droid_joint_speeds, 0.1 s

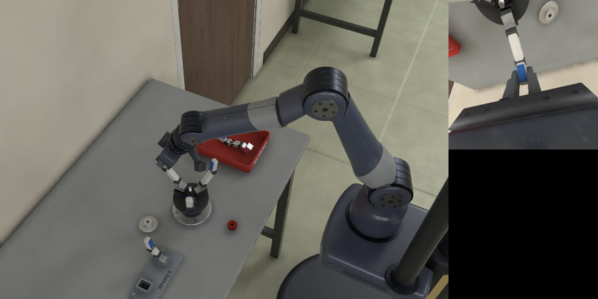R joints -20 40 72 -14 41 28, 654 176 199, 50 1 -87, -1 100 0, 17. Torso joints 542. Camera 91 885 1315, 29 -57 -77, -89 -46 0

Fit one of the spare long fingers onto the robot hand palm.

[0.01, 0.03, 0.02, -0.01, -0.05, 0.01, 1.00, 0.000]
